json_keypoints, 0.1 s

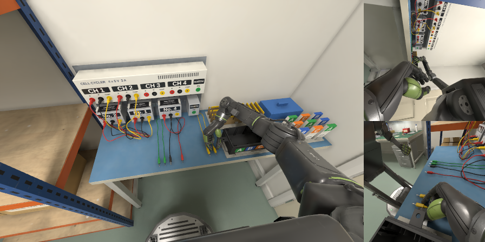R 421 -222 14, -64 -8 -76, -4 100 -7, 3, tips 16 34 125, 16 59 125, 6 43 74, -10 40 66, -21 39 60. L 70 212 47, -6 -75 66, -96 22 15, 10, tips 15 -34 125, 21 -59 126, 4 -59 126, -13 -60 122, -28 -62 109. Base. Head -9 49. Camera 98 -11 612, 65 -10 -75, -15 -99 0
{"right": {"points": [498.6, -212.2, 105.0, 421.7, -233.0, 14.5, 420.8, -210.5, 12.9], "thumb": [15.8, 33.5, 124.5], "index": [15.9, 58.8, 124.8], "middle": [6.2, 43.4, 74.0], "ring": [-10.0, 40.0, 66.0], "little": [-21.5, 38.9, 59.6]}, "left": {"points": [77.8, 301.9, -32.2, 56.0, 215.7, 49.8, 84.9, 209.2, 45.2], "thumb": [15.1, -34.1, 124.6], "index": [21.0, -58.9, 125.6], "middle": [4.1, -59.3, 125.6], "ring": [-12.5, -60.3, 121.8], "little": [-27.6, -61.8, 109.4]}, "base": [0.0, 0.0, 0.000], "head": [-0.149, 0.848]}

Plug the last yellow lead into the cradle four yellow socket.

{"right": {"points": [498.5, -213.0, 103.6, 421.6, -234.1, 13.1, 420.8, -211.3, 11.5], "thumb": [15.7, 34.3, 124.4], "index": [14.9, 61.6, 125.8], "middle": [6.1, 43.3, 73.8], "ring": [-10.4, 40.3, 66.1], "little": [-21.0, 39.0, 59.7]}, "left": {"points": [77.8, 301.8, -32.2, 56.2, 215.6, 49.8, 84.9, 209.2, 45.2], "thumb": [15.2, -34.2, 124.6], "middle": [4.1, -59.3, 125.7], "ring": [-12.5, -60.2, 121.9], "little": [-27.5, -61.4, 109.4]}, "base": [0.1, -0.1, 0.000]}
